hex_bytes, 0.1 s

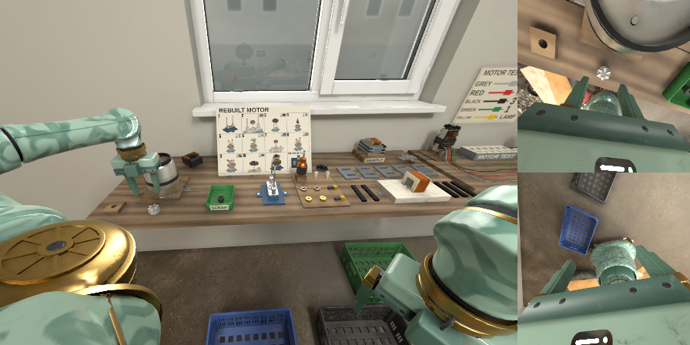R 200 332 94, 1 100 1, 64 0 -76, 110. L -358 364 477, -2 100 -1, 99 2 16, 54. Base. Head 50 32. Camera 455, 0 53 85, 100 0 0

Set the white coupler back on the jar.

8008008008008008000007F9801892800800800832800800800800800
